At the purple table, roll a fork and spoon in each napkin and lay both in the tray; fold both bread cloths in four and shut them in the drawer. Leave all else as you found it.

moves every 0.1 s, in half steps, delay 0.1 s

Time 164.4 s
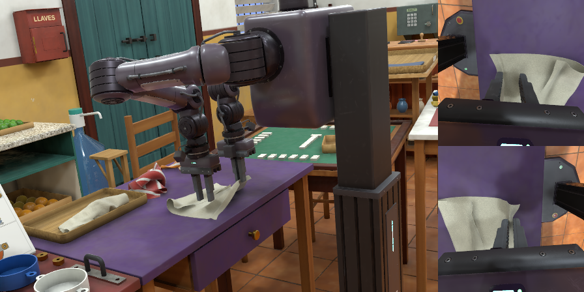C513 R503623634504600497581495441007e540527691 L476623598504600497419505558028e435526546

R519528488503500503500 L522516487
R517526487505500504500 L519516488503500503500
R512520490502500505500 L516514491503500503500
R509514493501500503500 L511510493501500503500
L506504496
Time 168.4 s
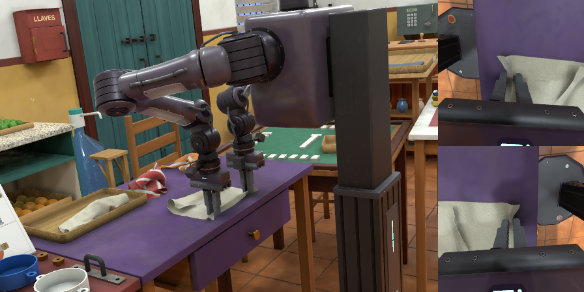C513 R507631631501600500581499441007e539532690 L481633596500600501419500559014e436533546

L501504498499500502493
hold
hold
hold
hold
L501502498
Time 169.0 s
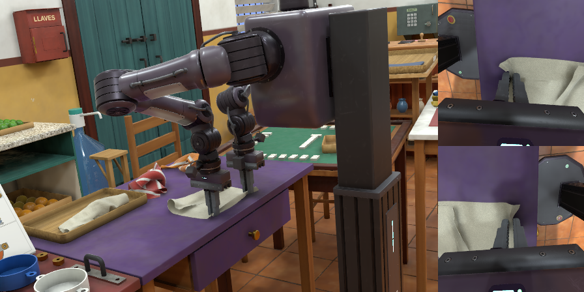C513 R507631631501600500581499441007e539532690 L481633596499600500419499559006e436533547

hold
L503504499500500500495
hold
hold
hold
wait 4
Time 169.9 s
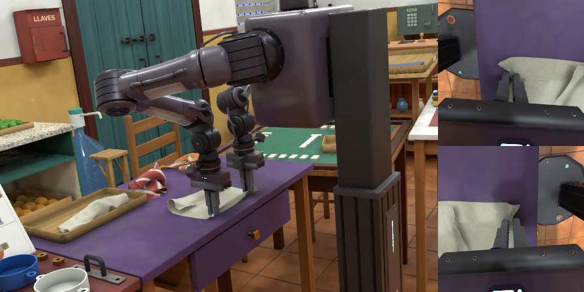C513 R507631631501600500581499441007e539532690 L481633596499600500419499559002e436533547

hold
hold
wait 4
R498492499 L500494500499500497500
R495484502498500499500 L497482501
R491472507497500497500 L492468504497498497500
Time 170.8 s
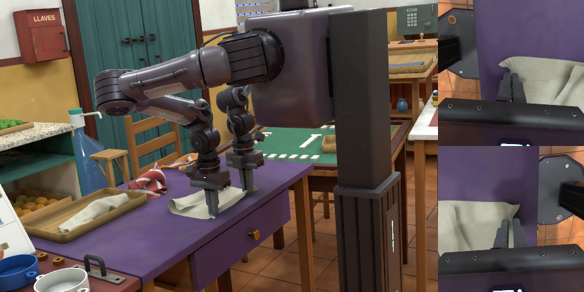C513 R506629631501600499581499441007e539531690 L480631597501600500419501559002e435532546

R488464510498500495500 L487458506496498494500
R481460512498500495500 L481454512496500494500
R477460515496500494500e501468503 L477454517496500494500e496456505
R472458520496500494500e497456501 L474456518494500494500e498448510
R472460520496500494500e492450497 L472460520494500494500e499458508
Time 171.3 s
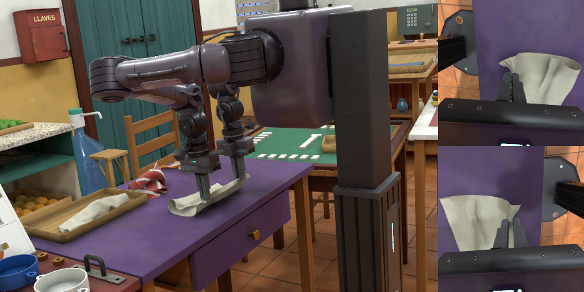C513 R501620635505600496581493441007e540525691 L475620600506600496419507558002e435525546

R469466521494500494500e490454492 L469466521496500492500e504464508
R466472524495500492500e487458489 L466472524496500492500e503462514
R463478527495500492500e483472488 L461480526495500492500e507474522
R460484528495500492500e481486487 L460486528495500492500
R459490530495500492500 L459488530495500492500
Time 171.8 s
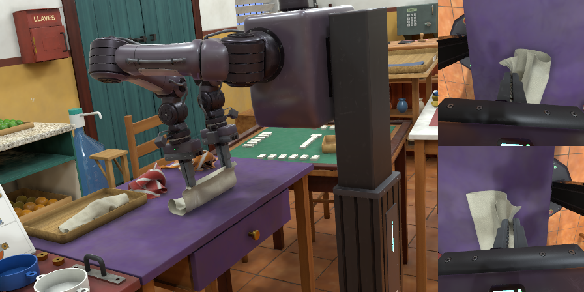C513 R492612642513599491580484442007e537513689 L465612607513599491420516558002e435514549

R459492530495500492500 L460492528494500494500e512486538
R462502529495500492500 L461502526494500494500e515480546
R463512527495500492500 L460512528495500492500
R463518527495500492500 L460516528495500492500
R461520526494500494500 L461520526494500494500
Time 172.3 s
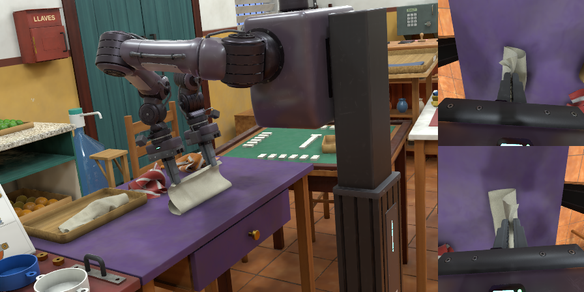C513 R480613651521597485578474443007e530513685 L454613616522596485422526556002e438511558

R463524525496500494500 L464526523494500494500
R468528524496500492500 L469528521495500492500
R474532520495500492500 L472532520495500492500
R475532516496500494500 L475532516496500494500
R483526513498500495500 L481526512497500497500
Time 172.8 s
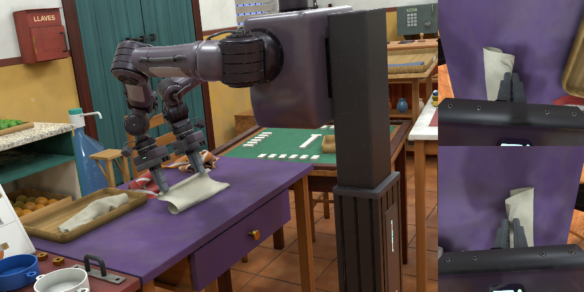C513 R470621658528594479576465445007e519520675 L444621623529593479424536555002e444518572

R488516509 L489516507
L497506501
R503500499 L501500498500500500500
hold
hold
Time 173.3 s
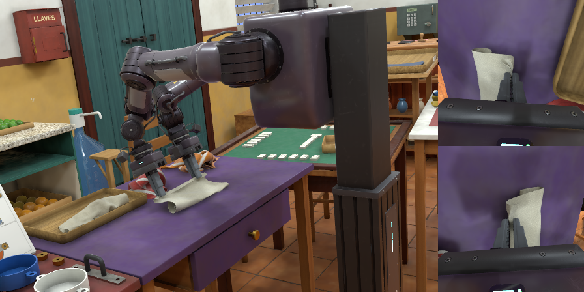C513 R468624660530593478575463445007e514524669 L441624624530593478425537554002e448523578

hold
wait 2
R505498498 L504498495
hold
hold
R504508499 L501508498
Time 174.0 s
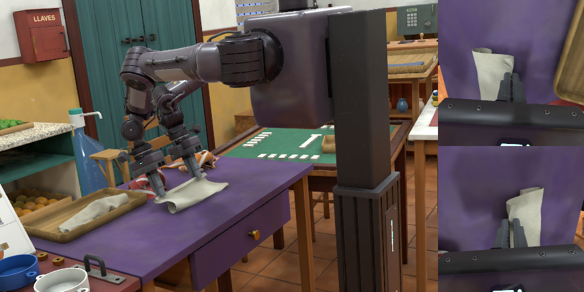C513 R468624660530593478575463445007e514524669 L441624624530593478425537554002e448523578

R502518501498500499500 L500516500
R501522503 L500518500
R499518502 L500516500
R503510499 L501510498
R505502498
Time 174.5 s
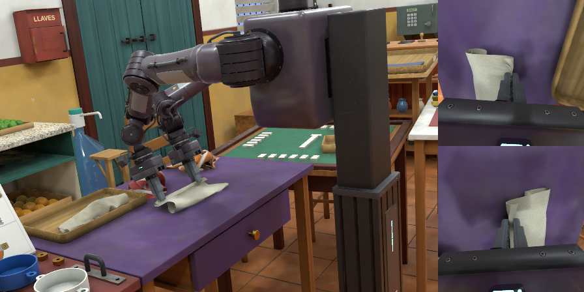C513 R467628660530593477575462446007e512527666 L441628625531593478425538554002e450526580

hold
hold
R503498499500500500511 L503498497498500499516
hold
hold
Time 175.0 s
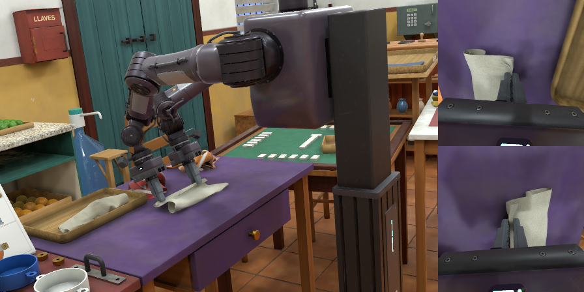C513 R467629660530593478575462446007e512528666 L441629625531593478425538554002e450526581

R505498498
hold
hold
hold
hold
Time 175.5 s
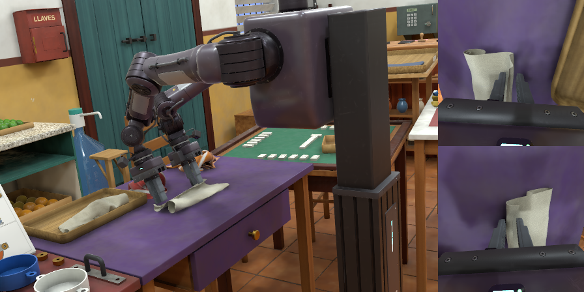C513 R467629660530593478575462446018e512528666 L441629625531592478425538554018e451527581

hold
hold
R496494505503500503500 L493496502504502506500
R488490510507500509500 L485490507507502511500
R487476512514500516500 L484476509512500515500
R491464512516500521500 L488464509516500521503
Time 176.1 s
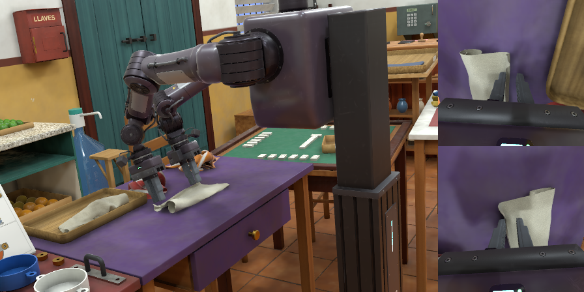C513 R465628662527594480576466445018e513527667 L439628626527594480424534556018e449525580

R502458511515500523500 L500458506517500523500
R517458511514500520506 L518460504514500520513
R536464519510500514500e549464546 L536472507510500514500
R550476531505500508511 L548486509507500509514
R557482536504500508500 L554494509506500506500
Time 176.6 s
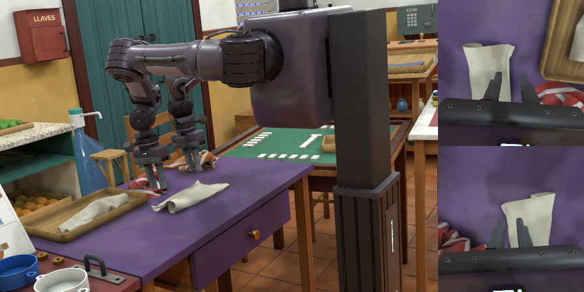C513 R469617667509599494580489442020e530514685 L442618629508599493420511559037e441515567

R559484536504500506506 L555496507504500506510
R557482536504500506500 L554492509504500506500
R557480536504500506504 L555492507504500506508e509494516
R556482533504500506500 L553494506504500506500
R551484529504500506500e553484517 L549494505504500506504
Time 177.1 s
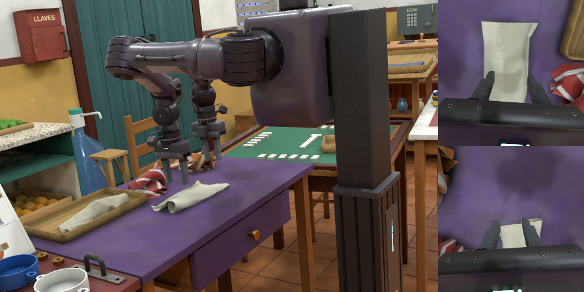C513 R483613676503600498581496441038e546511694 L455617631503600498419504559058e442514567

R539488522e540490512 L537496505
R526490516502500501500e525496507 L525498503502500501500
R512496507502500501500 L513498500502500501500
R503498499502500501503 L503498497
hold
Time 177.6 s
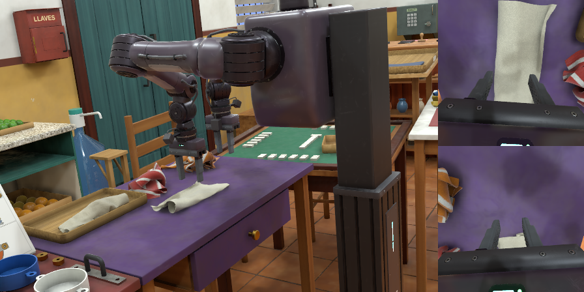C513 R493610682500600500581500441038e557508697 L464617633500600500419500559062e443514570

hold
hold
R501498498500500500503
hold
hold
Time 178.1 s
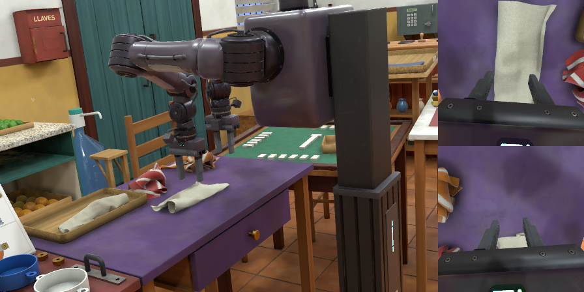C513 R492610682500600500581500441041e557508697 L464617633500600500419500559062e443514570

R501498496
hold
hold
hold
L499500497
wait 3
L505506498
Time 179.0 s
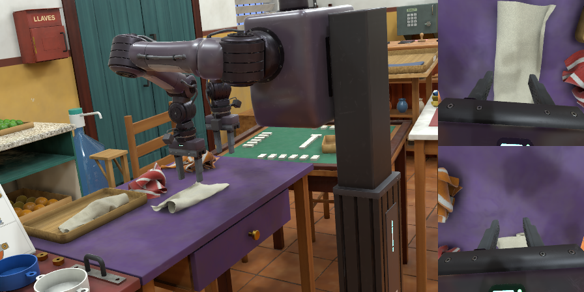C513 R493610682500600500581500441041e557508697 L464617633500600500419500559062e443514570

L510518497500500500505
L513532498
L515540499500498500506
L513544498
L509546499
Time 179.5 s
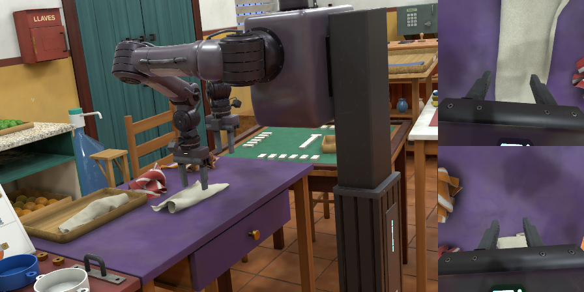C513 R493610682500600500581500441041e557508697 L467625633500600500419500558068e444518572

L505536498
L501524496
L501512496
L501502498
hold
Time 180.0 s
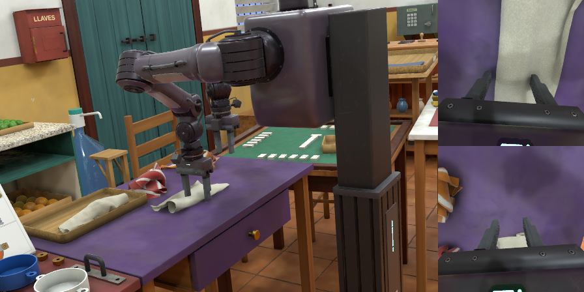C513 R493610682500600500581500441041e557508697 L468632633500600500419500558068e445524574

hold
hold
L501498498500500500490
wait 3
L501498496500500500490
hold
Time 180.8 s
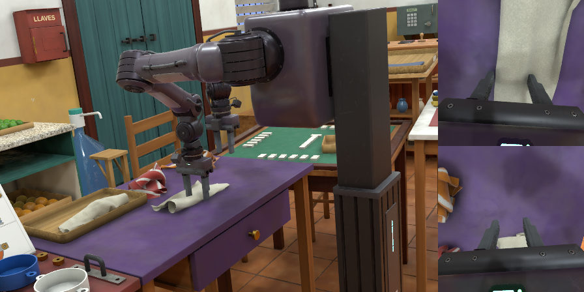C513 R493610682500600500581500441041e557508697 L468632633500600500419500558051e445524574

hold
hold
L499500497500500500490
hold
hold
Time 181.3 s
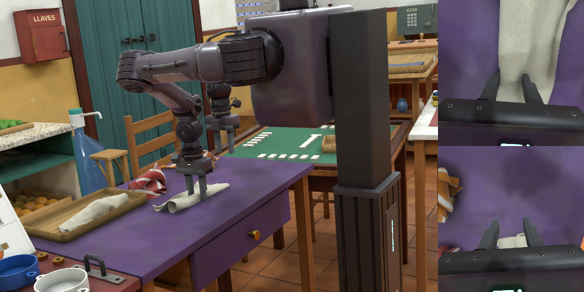C513 R493610682500600500581500441041e557508697 L468632633500600500419500558038e445524574

hold
hold
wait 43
L501498498502500501490
hold
L501498498500500500500
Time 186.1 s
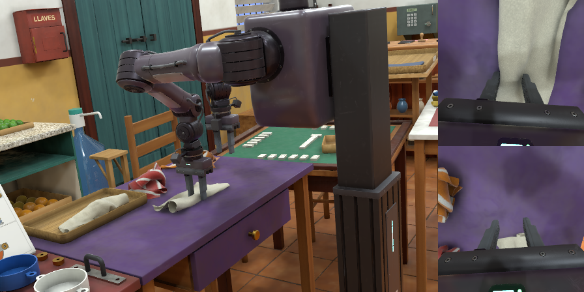C513 R493610682500600500581500441041e557508697 L468632633500600500419500558038e445524574

hold
hold
hold
L501498496500500500490
L501498496500500500490
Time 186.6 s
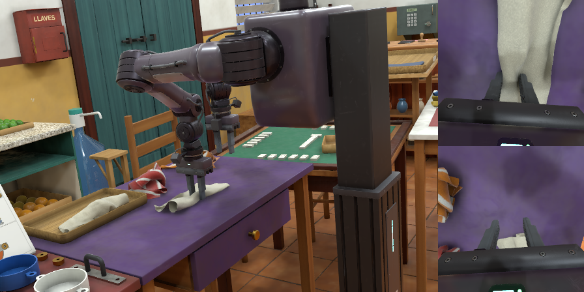C513 R493610682500600500581500441041e557508697 L468632633500600500419500558021e445524574

L501498498500500500491
L501500498500500500491
L501500498500500500495
L499500496500500500495
L501500496502500501495
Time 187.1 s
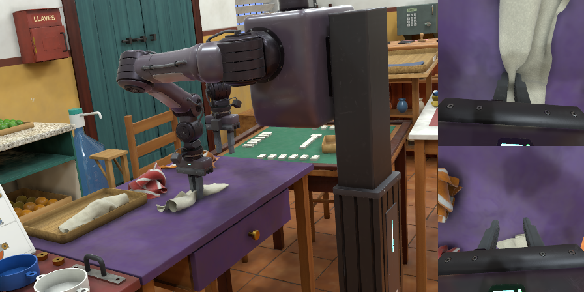C513 R493610682500600500581500441041e557508697 L468632633500600499419500558010e445524574

hold
hold
hold
L498488495
L496476492
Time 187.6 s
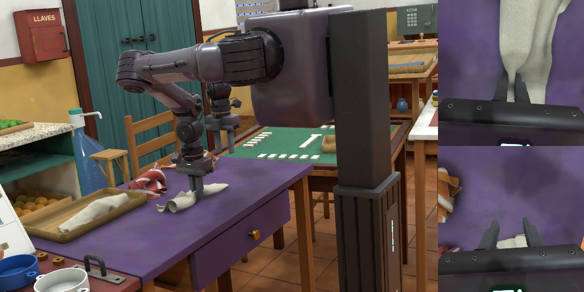C513 R493610682500600500581500441041e557508697 L468632633499600500419499558010e445524574

L493462489499500497500e491472490
L488452481
L479454471500502500500
L474460461
L470466453
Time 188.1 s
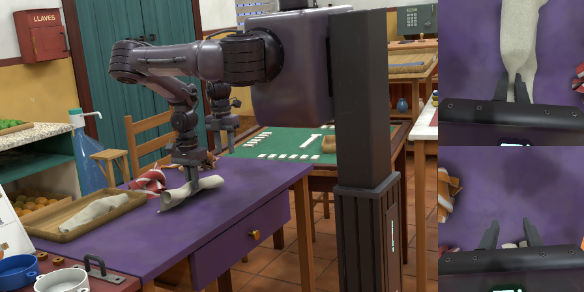C513 R493610682500600500581500441041e557508697 L464621628500600500419500559010e441515565

L466470452
L465476451
L465482449
L464490447e490486452
L462496446
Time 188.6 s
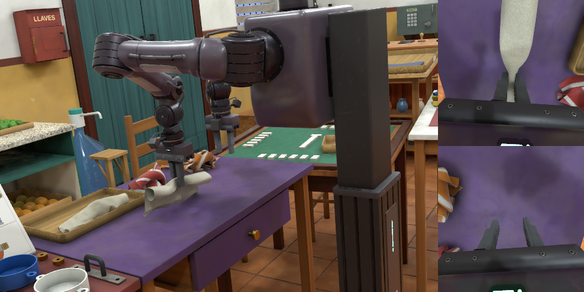C513 R492610682500600500581500441041e558508697 L455615616500600500419500559010e437512553

L461496448
L462498446
L462498446
L461496448
L461496448e502492458
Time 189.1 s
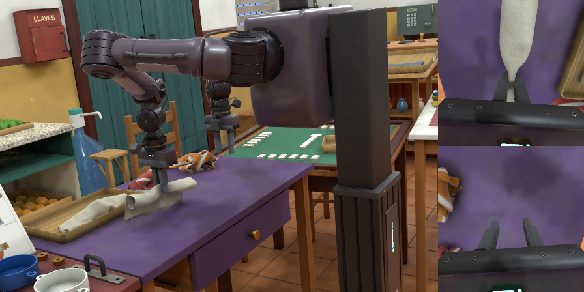C513 R492610682500600500581500441041e557508697 L444615602501600500419500559010e434510537

L464498447
L465498449
L468498454
L475496463
L484496475
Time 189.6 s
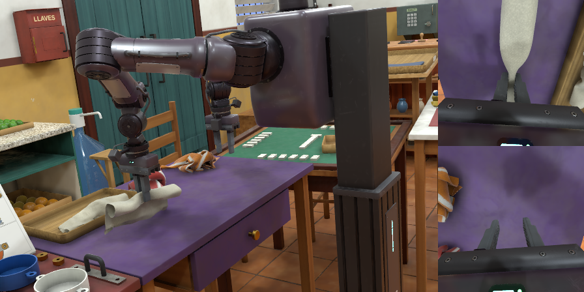C513 R492610682500600500581500441041e558508697 L433614587501600500419501559010e436509521

L492498487
hold
hold
hold
hold
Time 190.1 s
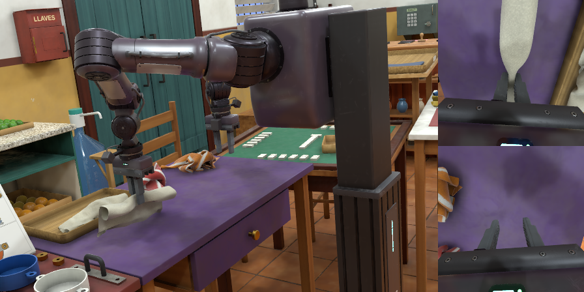C513 R492610682500600500581500441041e557508697 L431614585501600500419501559010e436509520

hold
L504498501
hold
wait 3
B502500500
B510500500
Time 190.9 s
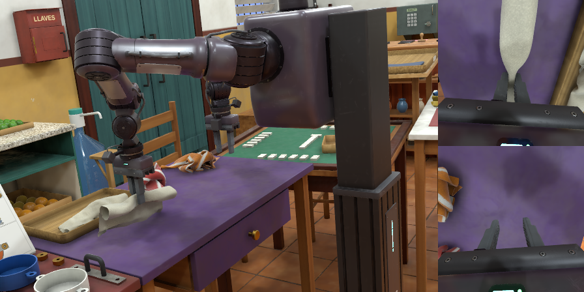C513 R492610682500600500581500441041e557508697 L431614585501600500419501559010e436509520

B521500501
B531500501
B536500501
B537500501
B533500502
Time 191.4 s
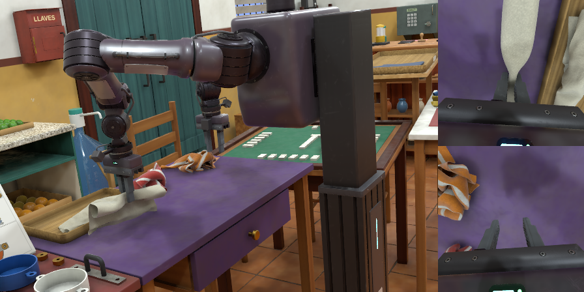C513 R482610689500600500581500441041e547509704 L421614592501600500419501559010e426509528

B525500501
B513500501
hold
hold
hold
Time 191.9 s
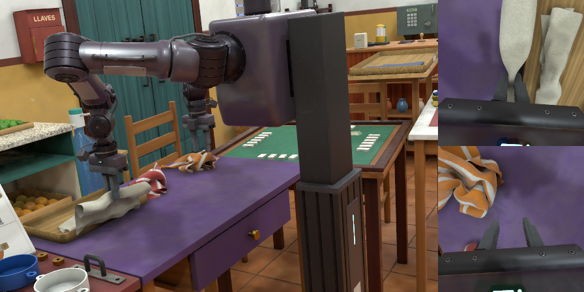C513 R472610695500600500581500442041e538508711 L412614598501600500419501559010e417509533

hold
hold
hold
hold
hold
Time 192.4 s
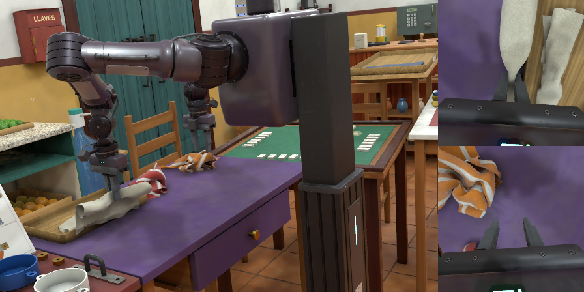C513 R472611695500600500581500442041e537509711 L412614598501600500419501558010e417509533

hold
hold
hold
hold
hold
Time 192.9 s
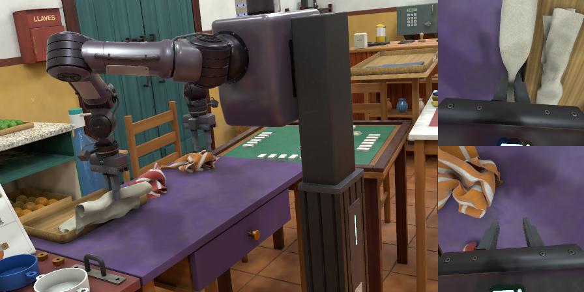C513 R472610695500600500581500442041e537508711 L412614598501600500419500558010e417509533

hold
L497498503
L490500509498500499500
L481500516
L473500520499500497500
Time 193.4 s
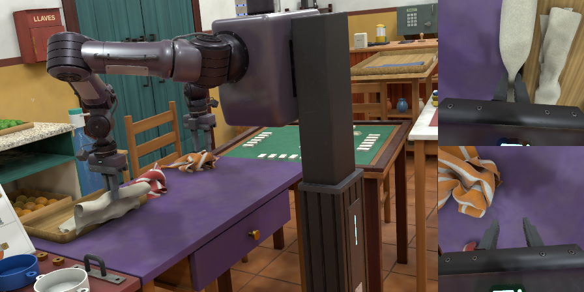C513 R473610695500600500581500442041e537508711 L410614600501600499419501559010e417509535

L470502523497500497500
L470502523497500497500
L469502525497500497500
L469502525
L470502523498500499500
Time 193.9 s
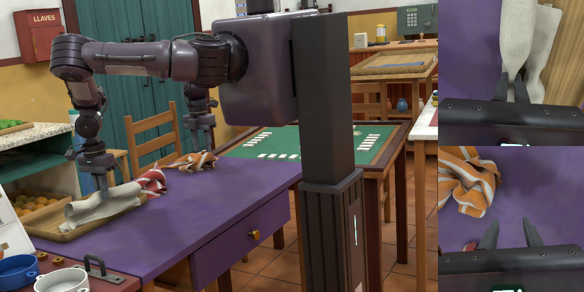C513 R472610695500600500581500442041e538508711 L400616608505600496419506558010e415511547

L468500522
L468500524500500500500
L466500524e504502548
L466500522
L468500524
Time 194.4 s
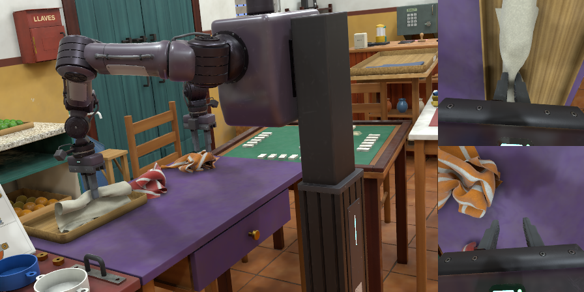C513 R472610695500600500581500442041e538508711 L392616614505600496419507559010e416511555

L468502522
L466500522
L469506521e509532546
L472512519501500503500
L475520516502500505500
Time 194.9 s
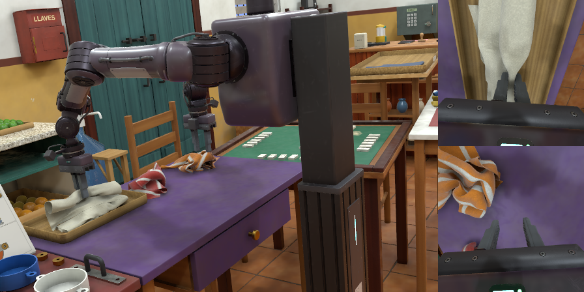C513 R472610695500600500581500442041e538508711 L381619621505600496419506558010e418517568

L477526515504500506500
L483530511504500506500
L488530508504500506500
L492524505
L495516502501500503500
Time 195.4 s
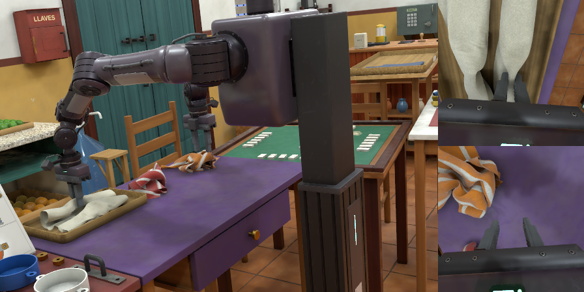C513 R473610695500600500581500442041e538508711 L377626625501600499419501559010e419522572

L500506500501500503500
hold
hold
L501498496
hold
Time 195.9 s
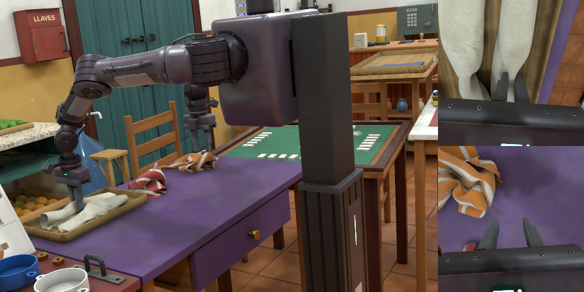C513 R473610695500600500581500442041e538508711 L376628625500600500419500559010e419524572

hold
L503498497
L503500497
L503504497
L503506499
L501506498
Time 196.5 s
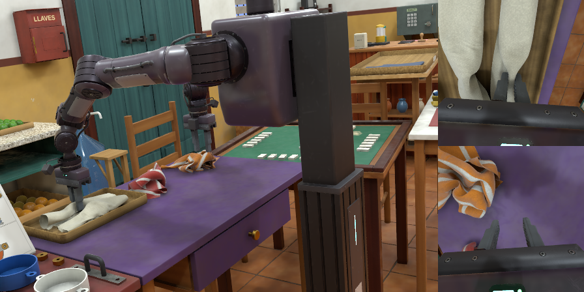C513 R473610695500600500581500442041e538508711 L376629625500600500419500559010e419525573

L501506496
L503508497
L503508497
L503506497
L503498499
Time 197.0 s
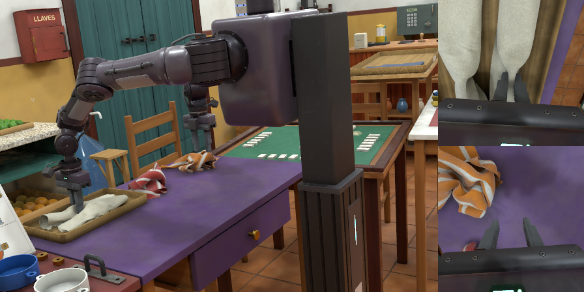C513 R473610695500600500581500442041e538508711 L376631625500600500419500559010e420526574

hold
hold
hold
hold
L501498496
L501498496500500500526
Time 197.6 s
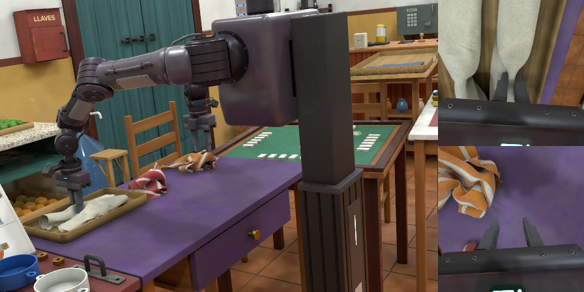C513 R473610695500600500581500442041e538508711 L376631625500600500419500559010e420526574

hold
L503494497
hold
hold
hold
hold
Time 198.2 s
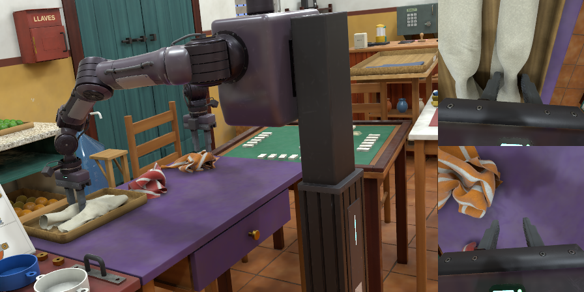C513 R473610695500600500581500442041e538508711 L376630625500600500419500559036e420526573

hold
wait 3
L504498495
hold
hold
L501496498
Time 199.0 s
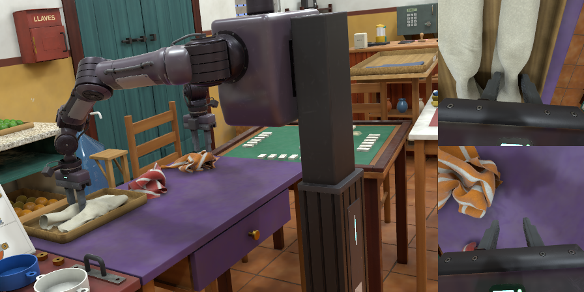C513 R473610695500600500581500442041e538508711 L376630625500600500419500559036e419526573

L503486497
L505474498
L505460498
L507450498503500499500
L516448502
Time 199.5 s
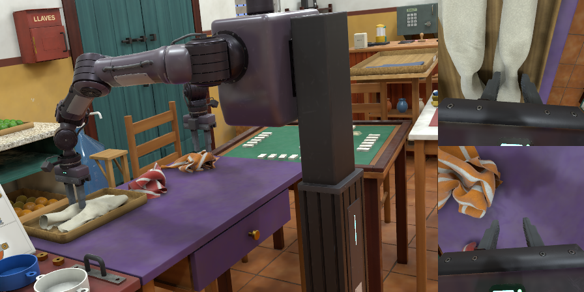C513 R473610695500600500581500442041e538508711 L376625625500600500419500559036e419522571

L527454508
L539462516
L548468520
L554470522
L554470522
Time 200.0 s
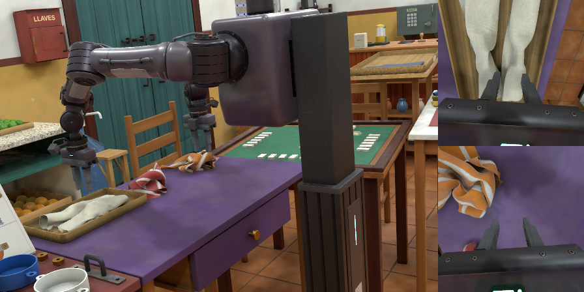C513 R473610695500600500581500442041e538508711 L384613629500600501419500559036e418515567

L552472521
L552472521e505486515
L550472521e506482513
L548474520
L538480514
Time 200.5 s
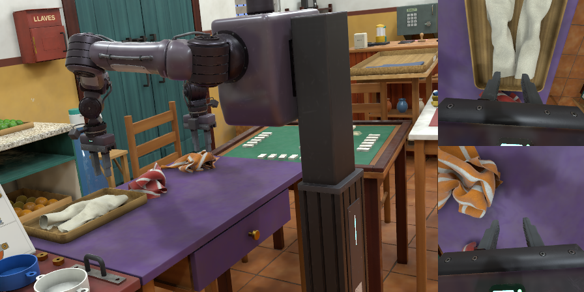C513 R473610695500600500581500442041e538508711 L400605635500600500419500559036e418509568

L524486509
L512494502
hold
hold
hold
L503498497
